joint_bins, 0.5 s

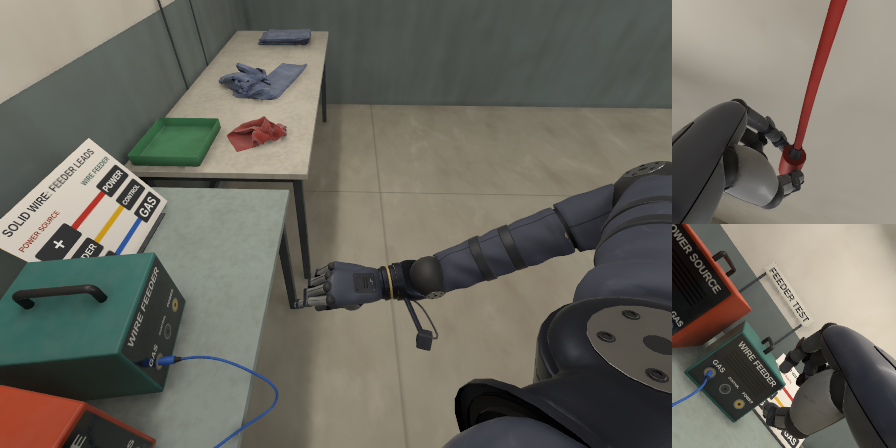R joints 67 75 -117 118 45 31 -9, 402 -160 266, 50 55 -67, 10 73 68, 22, tips 15 21 124, 15 73 126, 6 43 74, -10 40 66, -21 39 59. L joints 139 59 -36 51 11 -39 -137, 232 778 1155, -24 62 75, -94 -35 -1, 10, tips 18 -30 124, 18 -64 125, 7 -45 63, -10 -43 56, -22 -41 51. Torso joints 880. Base. Head -31 46. Camera 120 -41 793, 59 -36 -72, -52 -85 0

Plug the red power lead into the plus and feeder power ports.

128 128 128 128 128 128 128 60 128 128 128 128 128 128 128 128 128 128 128 128 128 128 128 125 137 134 168 155 90 127 0 128 128 128 128 128 128 128 128 128 128 128 128 128 128 128 128 128 128 128 128 128
